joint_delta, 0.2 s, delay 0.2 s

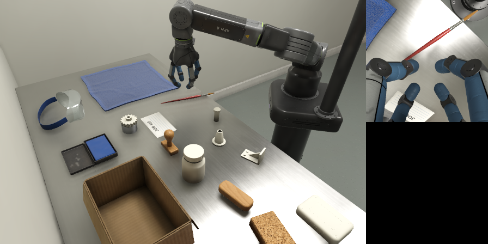R joints 108 -65 86 68 -118 -103 51, 494 288 96, -1 -9 -100, -63 77 -7, 37, tips 0 -26 147, 26 0 146, 0 26 147, -26 0 147. Camera 314 1161 596, 17 -77 -61, -98 -21 -1

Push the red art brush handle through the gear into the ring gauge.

R442513470646513530792501i500500500m500500500r500500500
